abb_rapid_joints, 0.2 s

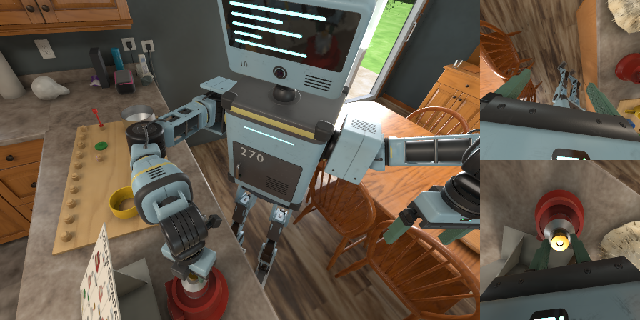R joints 105 8 -90 71 -84 93 -121, 504 -7 200, 1 1 -100, -7 100 1, 40. L joints 16 116 22 115 128 -104 63, 271 403 388, 0 0 -100, 49 -87 0, 110. Torso joints 515. Base. Camera 652 164 797, -66 -30 -69, -47 88 6
T_ROB_R: MoveAbsJ [105.1,8.0,-89.8,71.1,-83.9,92.7,-120.6], vmax, fine, tool0;
T_ROB_R: g_MoveTo 40.3;
T_ROB_L: MoveAbsJ [16.2,116.2,22.4,115.4,127.5,-103.6,62.5], vmax, fine, tool0;
T_ROB_L: g_MoveTo 110.0;
Set_torso [514.7];
Set_base [0.0,0.0,0.0];

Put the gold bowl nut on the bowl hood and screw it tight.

T_ROB_R: MoveAbsJ [104.6,7.8,-89.0,70.9,-84.8,93.5,-148.0], vmax, fine, tool0;
